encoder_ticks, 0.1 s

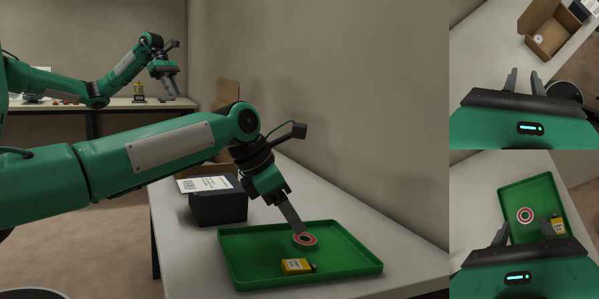R joints 56 60 -50 85 -128 70 38, 728 -529 884, 54 -18 -82, -30 -95 0, 64. L joints 68 36 -41 98 -101 92 -7, 659 151 1051, 29 -49 -82, -86 -52 0, 30. Torso joints 560. Base. Camera 413 -955 1156, 36 89 -27, 93 -37 3
2688,2725,1483,3012,588,2850,2478,64,2821,2452,1581,3168,903,3092,1965,30,560,0,0,2048

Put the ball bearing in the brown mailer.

2683,2704,1477,2969,578,2822,2462,64,2821,2452,1581,3168,903,3092,1965,30,560,0,0,2048
